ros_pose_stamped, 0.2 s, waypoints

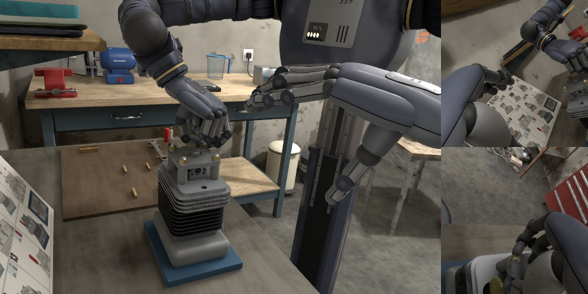R 467 -52 1054, -1 0 -100, -49 87 0, 2, tips 17 36 106, 19 59 108, 7 45 63, -10 42 56, -22 42 51. L 592 196 1167, 3 -65 -76, -3 76 -65, 96, tips 15 12 123, 21 -106 124, 4 -107 125, -13 -107 121, -28 -103 103. Base. Camera 895 335 1286, -72 -58 -36, -65 76 7
right_pose: {position: {x: 0.4668, y: -0.0517, z: 1.0538}, orientation: {x: 0.251, y: -0.968, z: -0.001, w: 0.002}}
right_gripper: {position: 0.0015}
right_thumb: {thumb_x: 0.0167, thumb_y: 0.0357, thumb_z: 0.1061}
right_index: {index_x: 0.0188, index_y: 0.0594, index_z: 0.1082}
right_middle: {middle_x: 0.0066, middle_y: 0.0452, middle_z: 0.0627}
right_ring: {ring_x: -0.0101, ring_y: 0.0425, ring_z: 0.0556}
right_little: {little_x: -0.0219, little_y: 0.0418, little_z: 0.0508}
left_pose: {position: {x: 0.5921, y: 0.1957, z: 1.1668}, orientation: {x: -0.022, y: 0.939, z: -0.344, w: 0.010}}
left_gripper: {position: 0.0960}
left_thumb: {thumb_x: 0.0153, thumb_y: 0.0124, thumb_z: 0.1229}
left_index: {index_x: 0.0213, index_y: -0.1058, index_z: 0.1242}
left_middle: {middle_x: 0.0044, middle_y: -0.1066, middle_z: 0.1250}
left_ring: {ring_x: -0.0126, ring_y: -0.1069, ring_z: 0.1215}
left_little: {little_x: -0.0279, little_y: -0.1030, little_z: 0.1030}
base: {forward: 0.0000, left: 0.0000, turn_left: 0.000}

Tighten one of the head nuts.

right_pose: {position: {x: 0.4714, y: -0.0520, z: 1.0527}, orientation: {x: 0.161, y: -0.987, z: 0.002, w: -0.001}}
right_gripper: {position: 0.0000}
right_thumb: {thumb_x: 0.0200, thumb_y: 0.0518, thumb_z: 0.0960}
right_index: {index_x: 0.0220, index_y: 0.0413, index_z: 0.0970}
right_middle: {middle_x: 0.0067, middle_y: 0.0444, middle_z: 0.0633}
right_ring: {ring_x: -0.0103, ring_y: 0.0428, ring_z: 0.0553}
right_little: {little_x: -0.0215, little_y: 0.0418, little_z: 0.0507}
left_pose: {position: {x: 0.5938, y: 0.1957, z: 1.1658}, orientation: {x: -0.022, y: 0.939, z: -0.344, w: 0.009}}
left_thumb: {thumb_x: 0.0158, thumb_y: 0.0116, thumb_z: 0.1235}
left_index: {index_x: 0.0213, index_y: -0.1060, index_z: 0.1243}
left_middle: {middle_x: 0.0039, middle_y: -0.1060, middle_z: 0.1254}
left_little: {little_x: -0.0281, little_y: -0.1047, little_z: 0.1025}
